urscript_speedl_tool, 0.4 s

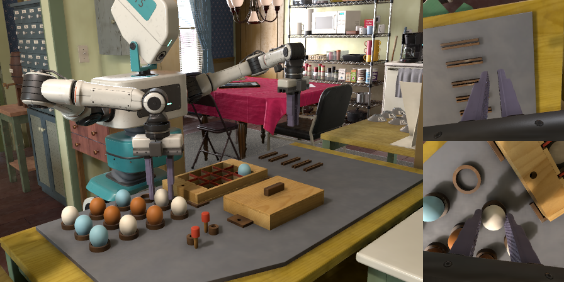R -151 442 1086, 0 100 0, 100 0 -6, 40. L 292 357 1539, 0 100 0, 74 0 67, 16. Base. Camera 494, -1 26 96, 100 3 0

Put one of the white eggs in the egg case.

speedl(in_tool([0.035, 0.032, -0.147, 0.00, 0.00, 0.00]), a=5) # right
rq_move(183) # right
speedl(in_tool([0.000, 0.000, 0.000, 0.00, 0.00, 0.00]), a=5) # left
rq_move(224) # left
set_base([0.000, 0.000, 0.000])
